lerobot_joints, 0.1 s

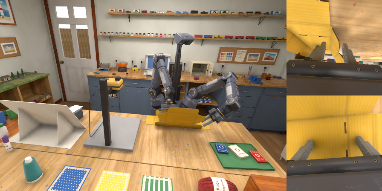R joints -58 27 -37 119 -28 25 45, 444 -82 18, 44 1 -90, 1 -100 0, 110. L joints 32 38 37 82 4 66 87, 523 162 62, 0 -71 -71, 100 0 0, 41. Torso joints 404. Base. Camera 1434 -185 627, -92 -9 -39, -11 99 3
{"right_j1.pos": -58.3, "right_j2.pos": 27.2, "right_j3.pos": -37.4, "right_j4.pos": 119.1, "right_j5.pos": -28.3, "right_j6.pos": 25.0, "right_j7.pos": 45.5, "right_grip.pos": 100, "left_j1.pos": 32.0, "left_j2.pos": 37.9, "left_j3.pos": 36.7, "left_j4.pos": 82.1, "left_j5.pos": 3.7, "left_j6.pos": 66.5, "left_j7.pos": 87.1, "left_grip.pos": 37, "t1.pos": 403.9, "forward.pos": 0.0, "left.pos": 0.0, "turn_left.pos": 0.0}

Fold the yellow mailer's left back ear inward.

{"right_j1.pos": -56.9, "right_j2.pos": 28.3, "right_j3.pos": -36.8, "right_j4.pos": 119.5, "right_j5.pos": -27.5, "right_j6.pos": 23.8, "right_j7.pos": 45.3, "right_grip.pos": 100, "left_j1.pos": 31.4, "left_j2.pos": 39.3, "left_j3.pos": 36.1, "left_j4.pos": 82.7, "left_j5.pos": 3.4, "left_j6.pos": 64.6, "left_j7.pos": 86.8, "left_grip.pos": 28, "t1.pos": 402.9, "forward.pos": 0.1, "left.pos": 0.1, "turn_left.pos": 0.0}
